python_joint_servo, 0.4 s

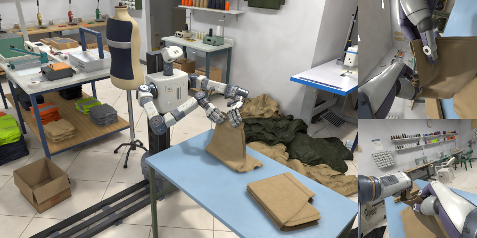R joints 73 16 -64 105 1 -96 123, 660 -3 940, 76 42 -50, 60 -75 28, 1, tips 14 38 126, 23 53 126, 4 55 127, -13 48 122, -28 49 109. L joints 88 19 -66 61 97 -45 -67, 764 -4 941, 69 -22 -69, 3 96 -27, 2, tips 16 -38 124, 21 -55 126, 3 -54 125, -12 -49 122, -28 -50 109. Torso joints 457. Base. Camera 1748 -1102 1725, -73 51 -46, 58 82 0
right.servo_j([1.269, 0.278, -1.108, 1.835, 0.012, -1.667, 2.155])
right.gripper.move(0.001)
right.move_thumb(0.014, 0.038, 0.126)
right.move_index(0.023, 0.053, 0.126)
right.move_middle(0.004, 0.055, 0.127)
right.move_ring(-0.013, 0.048, 0.122)
right.move_little(-0.028, 0.049, 0.109)
left.servo_j([1.540, 0.330, -1.150, 1.063, 1.689, -0.790, -1.177])
left.gripper.move(0.002)
left.move_thumb(0.016, -0.038, 0.124)
left.move_index(0.021, -0.055, 0.126)
left.move_middle(0.003, -0.054, 0.125)
left.move_ring(-0.012, -0.049, 0.122)
left.move_little(-0.028, -0.050, 0.109)
torso.move(0.457)
base.move(0.000, 0.000, 0.000)

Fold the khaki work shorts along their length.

right.servo_j([1.176, 0.452, -0.978, 1.975, 0.075, -1.592, 2.232])
right.gripper.move(0.000)
right.move_thumb(0.020, 0.080, 0.104)
right.move_index(0.018, 0.030, 0.115)
right.move_middle(0.005, 0.041, 0.120)
right.move_ring(-0.013, 0.047, 0.122)
left.servo_j([1.634, 0.165, -1.248, 0.961, 1.599, -0.815, -1.100])
left.gripper.move(0.000)
left.move_thumb(0.016, -0.052, 0.119)
left.move_index(0.021, -0.044, 0.122)
left.move_middle(0.004, -0.049, 0.123)
left.move_ring(-0.012, -0.048, 0.122)
